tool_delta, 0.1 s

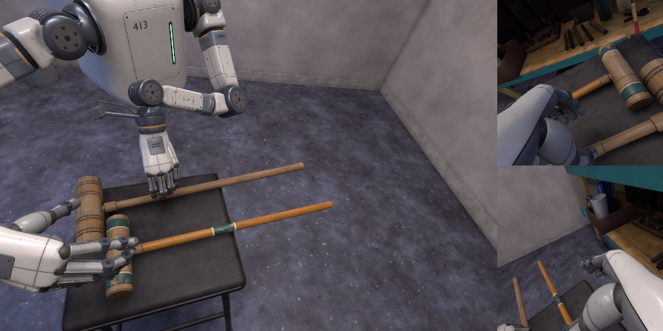R -178 366 194, 40 57 72, 86 5 -51, 96, tips 15 -12 123, 21 106 124, 4 106 125, -13 107 122, -28 104 102. L -179 538 408, -12 99 1, -45 -7 89, 50, tips 15 -15 124, 21 -79 125, 4 -80 125, -12 -80 122, -27 -82 109. Camera 1245, 9 73 68, 99 -12 0

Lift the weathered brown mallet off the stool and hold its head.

R520508495503518497500 L530514515498502510501t500501500i500500500m500500500r500500500l500500500
